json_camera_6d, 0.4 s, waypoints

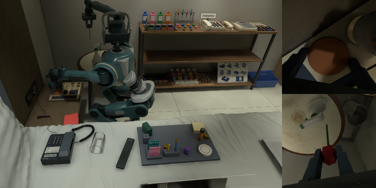R -452 -590 1817, -18 62 76, -88 24 -41, 27. L -762 -26 1890, -14 75 65, 63 -44 65, 85. Base. Camera 1547, 4 -81 -59
{"right": {"position": [-0.452, -0.590, 1.817], "rotation": [0.439, 0.743, -0.506, -0.881, 0.243, -0.407], "gripper": 0.027}, "left": {"position": [-0.762, -0.026, 1.890], "rotation": [-0.767, -0.496, 0.407, 0.626, -0.438, 0.646], "gripper": 0.085}, "base": [0.000, 0.000, 0.000]}

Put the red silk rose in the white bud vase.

{"right": {"position": [-0.452, -0.590, 1.817], "rotation": [0.439, 0.743, -0.506, -0.881, 0.243, -0.407], "gripper": 0.026}, "left": {"position": [-0.760, -0.033, 1.884], "rotation": [-0.767, -0.496, 0.407, 0.625, -0.438, 0.645], "gripper": 0.093}, "base": [0.000, 0.000, 0.000]}
